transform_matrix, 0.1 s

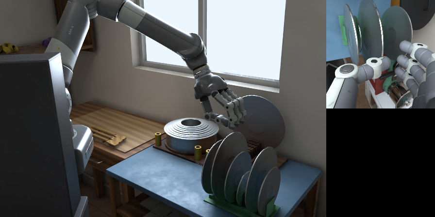R 162 -546 290, -33 -37 -87, -58 -65 50, 14, tips 0 7 164, 30 44 178, 0 44 178, -30 44 178. Base. Camera -867 -350 721, 94 1 -34, -1 -100 -4
matrix: 0.748 -0.575 -0.332 0.162 -0.664 -0.651 -0.368 -0.546 -0.005 0.495 -0.869 0.290; gripper: 0.014; thumb: 0.000 0.007 0.164; index: 0.030 0.044 0.178; middle: 0.000 0.044 0.178; ring: -0.030 0.044 0.178
base: 0.000 0.000 0.000

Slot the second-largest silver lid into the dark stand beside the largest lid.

matrix: 0.748 -0.579 -0.325 0.163 -0.664 -0.650 -0.370 -0.546 0.003 0.492 -0.870 0.284; gripper: 0.013
